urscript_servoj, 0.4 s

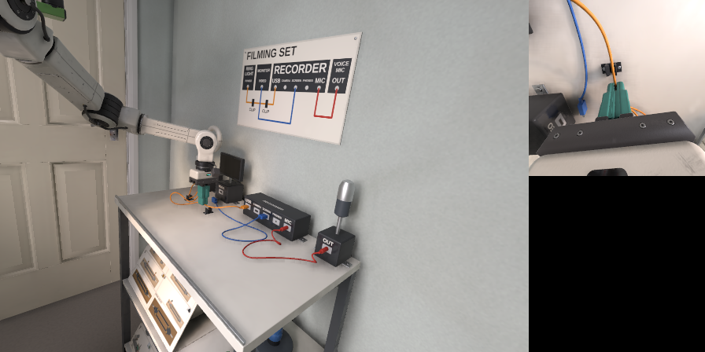R joints -53 58 93 77 -60 -81 -122, 821 47 37, 0 -2 -100, -100 -7 0, 4. Torso joints 526. Base. Camera 354 -712 383, 69 68 -25, 72 -69 12
servoj([-0.9238, 1.0196, 1.6206, 1.3480, -1.0527, -1.4050, -2.1224])
rq_move(245)
set_torso([0.526])
set_base([0.000, 0.000, 0.0000])

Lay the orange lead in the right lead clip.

servoj([-0.9007, 1.0495, 1.6392, 1.3171, -1.0760, -1.3865, -2.0438])
rq_move(244)
set_base([0.000, 0.000, 0.0001])
